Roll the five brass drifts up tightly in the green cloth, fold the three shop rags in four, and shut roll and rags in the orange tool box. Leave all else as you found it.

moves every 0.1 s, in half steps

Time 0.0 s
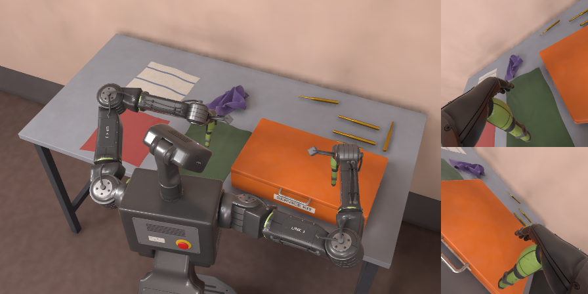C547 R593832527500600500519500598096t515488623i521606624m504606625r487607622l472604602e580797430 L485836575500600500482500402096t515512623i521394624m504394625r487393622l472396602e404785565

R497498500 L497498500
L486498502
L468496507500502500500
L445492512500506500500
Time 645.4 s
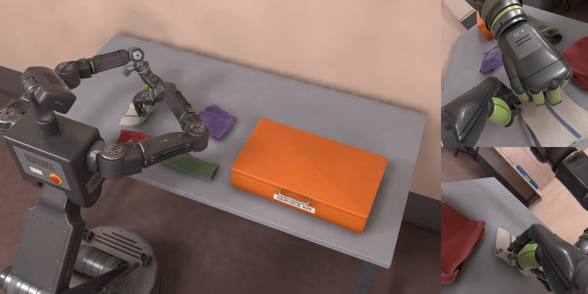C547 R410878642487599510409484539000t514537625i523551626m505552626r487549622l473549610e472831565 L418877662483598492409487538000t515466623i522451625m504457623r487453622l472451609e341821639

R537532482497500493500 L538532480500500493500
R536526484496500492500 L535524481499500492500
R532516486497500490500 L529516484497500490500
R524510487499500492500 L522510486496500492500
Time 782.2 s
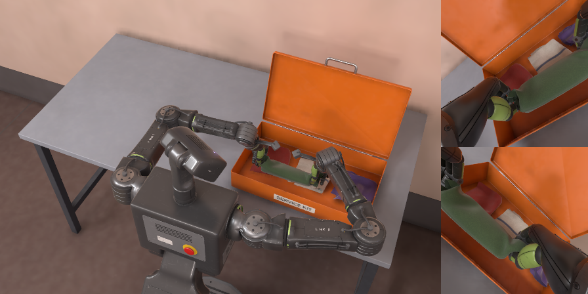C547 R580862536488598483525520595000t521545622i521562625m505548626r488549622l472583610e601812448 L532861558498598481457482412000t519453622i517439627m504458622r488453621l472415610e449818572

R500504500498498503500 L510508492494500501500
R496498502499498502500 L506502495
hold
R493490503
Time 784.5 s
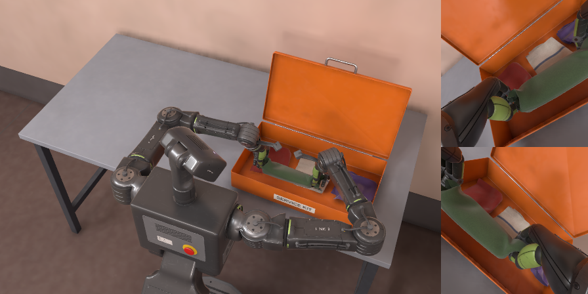C547 R581863536487597481524522595000t521545622i521562625m505548626r488549622l472583610e601812448 L532862558498598479457480412000t519453622i517439627m504458622r488453621l472415610e450819572

R493492503499500502500 L502498497497500500500
R496498502498500503500e500492507 L505502496494500501500
R496504502495500504500 L508508496492500501500
R499508502492498504500 L508512496490502503500
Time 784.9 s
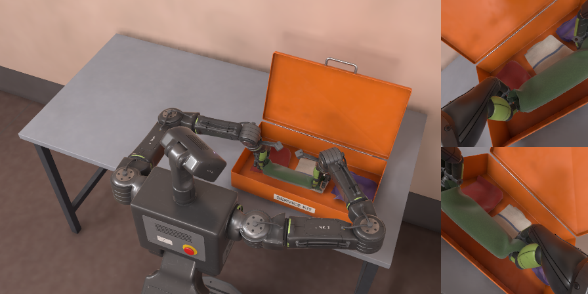C547 R582865536485596477524526594000t521545622i521562625m505548626r488549622l472583610e601811450 L533865558496597474457475413000t519453622i517439627m504458622r488453621l472415610e450820571

R497510500491498506500 L508514496488502504500
R497510500491500506500 L508514496488500504500
R497510500488500506500 L508514496488500504500
R497512500488500506500 L507514493488500504500
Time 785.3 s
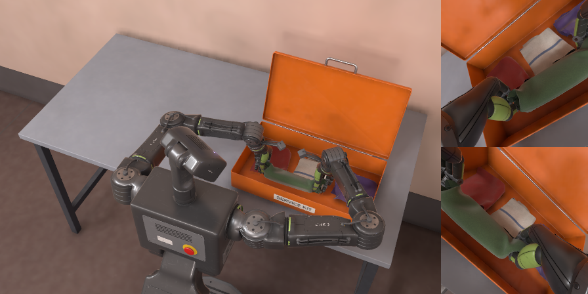C547 R583870535481593469523535591000t521545622i521562625m505548626r488549622l472583610e602811453 L534869557492594466458466416000t519453622i517439627m504458622r488453621l472415610e452823571

R497512500491500506500 L507516493489500505500
R497512498492500504500 L507516493490500503500
R495512497492500504500 L506516492490502503500
R495512497493500507500 L506516492490502503500
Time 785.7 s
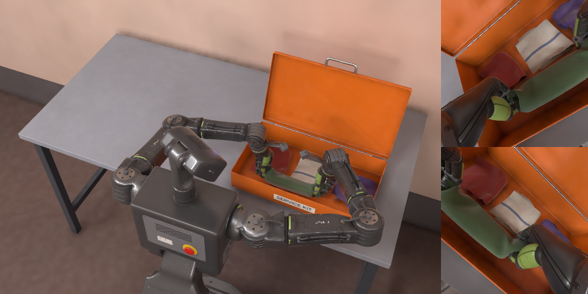C547 R583874534478590462523543588000t521545622i521562625m505548626r488549622l472583610e602811456 L535874556488591459459458419000t519453622i517439627m504458622r488453621l472415610e454827570

R496512499493498507500 L504516491490500503500
R495512497492498504500 L504516491490500503500
R493510495493500503500 L504514488492500501500
R492510494 L504514488494500501500
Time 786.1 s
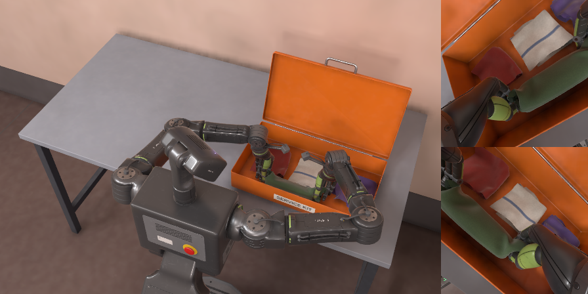C547 R584879532475587457521549585000t521545622i521562625m505548626r488549622l472583610e602812458 L535878555486587454460452422000t519453622i517439627m504458622r488453621l472415610e455830568

R492508494499500502500 L502512487
R492504494 L502508487498500499500
R492500497500498503500 L501504488498500499500
R491498499 L500502493
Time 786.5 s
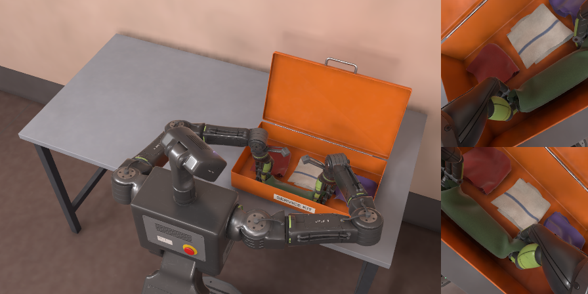C547 R583881530475586455521550584000t521545622i521562625m505548626r488549622l472583610e602813458 L535881553486587452460451422000t519453622i517439627m504458622r488453621l472415610e455832568

L502498494
hold
hold
hold
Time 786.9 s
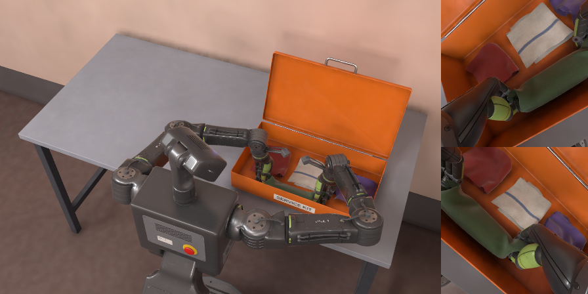C547 R583882530475586455521550584000t521545622i521562625m505548626r488549622l472583610e602813457 L535881553486587452461451422000t519453622i517439627m504458622r488453621l472415610e455832568

hold
hold
hold
hold
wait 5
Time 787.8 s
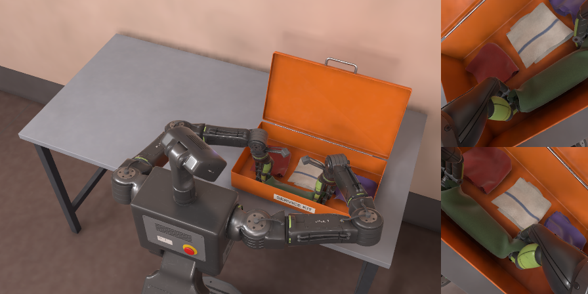C547 R583882530475586455521550584000t521545622i521562625m505548626r488549622l472583610e602813457 L535881553486587452460451422000t519453622i517439627m504458622r488453621l472415610e455832568

hold
hold
hold
hold
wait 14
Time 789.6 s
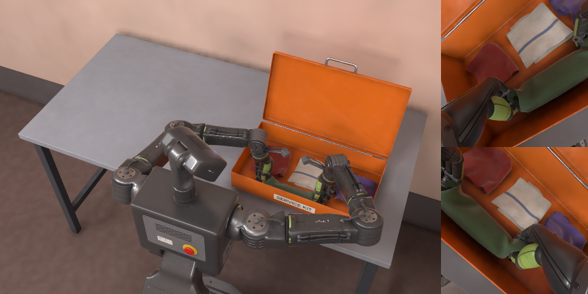C547 R583882530475586455521550584000t521545622i521562625m505548626r488549622l472583610e602813457 L535881553486587452460451422000t519453622i517439627m504458622r488453621l472415610e455832568

hold
hold
hold
hold
